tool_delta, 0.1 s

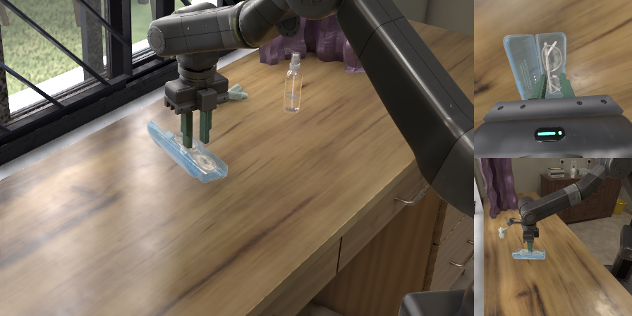R -47 715 1315, 0 100 0, 83 0 57, 26. Camera 768, 2 50 87, 100 -4 0

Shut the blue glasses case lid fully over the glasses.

R500497467500500501500
